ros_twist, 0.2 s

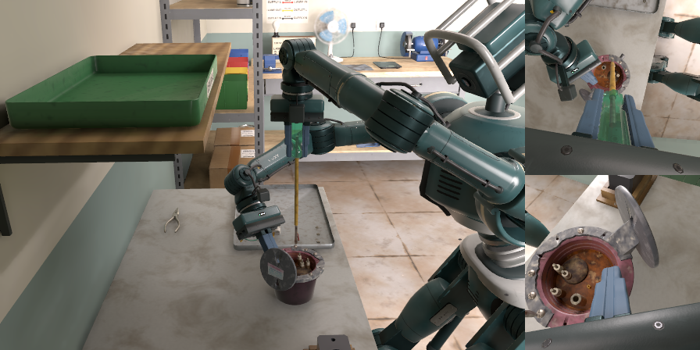R 495 39 100, -37 62 -69, 80 59 10, 0. L 444 -24 340, -1 -1 -100, -99 15 1, 23. Base. Camera 568 956 703, -4 -92 -39, -100 5 -1

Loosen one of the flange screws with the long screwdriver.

right_twist: {linear: {x: 0.000, y: 0.000, z: 0.000}, angular: {x: 0.00, y: 0.00, z: 0.00}}
right_gripper: {position: 0.000}
left_twist: {linear: {x: 0.001, y: 0.003, z: 0.000}, angular: {x: -0.01, y: -0.03, z: -1.96}}
left_gripper: {position: 0.000}
cmd_vel: {linear: {x: 0.000, y: 0.000}, angular: {z: 0.00}}
